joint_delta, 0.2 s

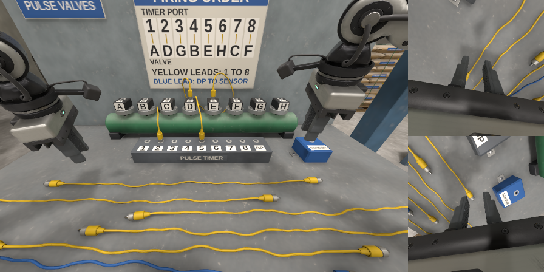R joints 129 52 -104 108 -74 97 -21, 422 -246 156, 18 -10 -98, 94 -27 20, 26. L joints 138 66 -119 117 -77 89 -23, 398 295 111, 20 2 -98, -92 -34 -20, 26. Torso joints 282. Base. Head 0 32. Camera 129 0 327, 84 0 -54, 0 -100 0

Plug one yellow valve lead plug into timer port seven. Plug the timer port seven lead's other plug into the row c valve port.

R490495480512482527463500 L498493487469481564415500 B500500500
